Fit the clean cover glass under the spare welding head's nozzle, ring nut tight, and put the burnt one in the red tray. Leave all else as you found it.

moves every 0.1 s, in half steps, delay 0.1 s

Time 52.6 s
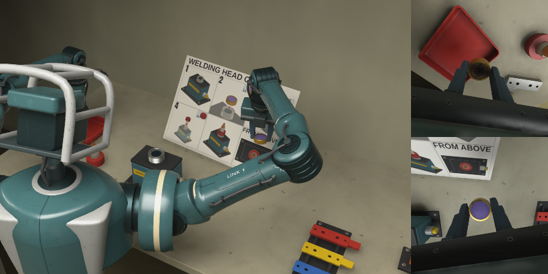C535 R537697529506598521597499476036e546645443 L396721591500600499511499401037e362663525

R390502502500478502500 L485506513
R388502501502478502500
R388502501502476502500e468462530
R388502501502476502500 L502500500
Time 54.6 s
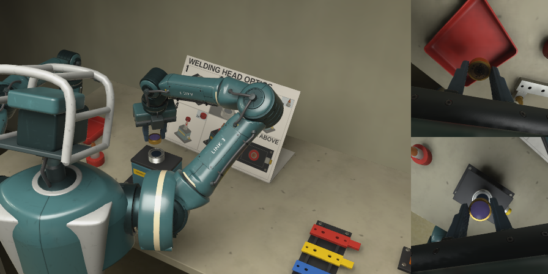C535 R464700530492597524596501529036e530635475 L392727595500600502516502401037e362667526

R504550504e506520523 L508560505510500497500e478524504
R502534502e512528523 L504546502e482522503
R500520500e509520513 L502528500
R500510500e504508504 L500514500502500500500
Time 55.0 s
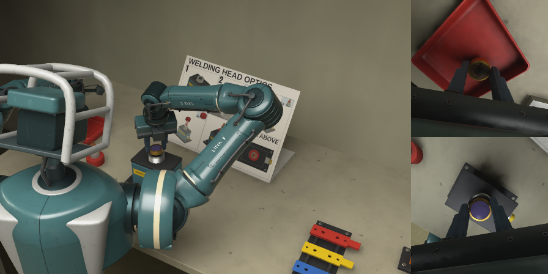C535 R464711531493597524596500529036e531639480 L393739596502600508516508402037e358671526

R500504500502500500500 L500504500
hold
hold
R500502500498500500517 L500502500500500500517
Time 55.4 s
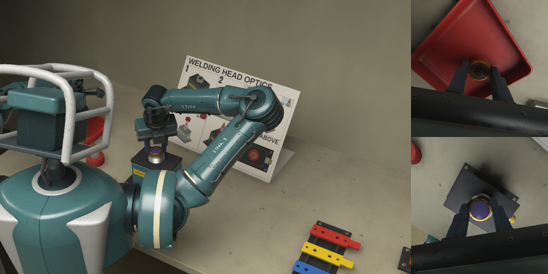C535 R464712531493596525596500529036e531640480 L393741596502600509516509402037e357672526

hold
hold
hold
R500498500 L500498500
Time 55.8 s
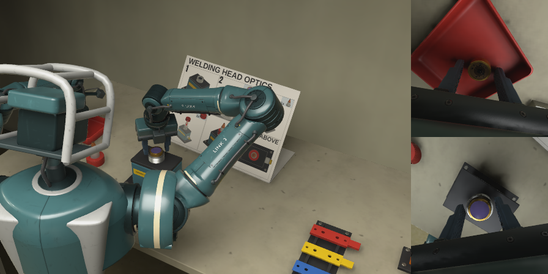C535 R464712531493597525596500529053e531640481 L393741596502600509516509402054e357672526

R500490500500502500500 L500490500
R502478498500504500500 L500478500498504500500
R511462493496510502500 L500456498498512502500
R523450486492518503500 L504436494498520502500
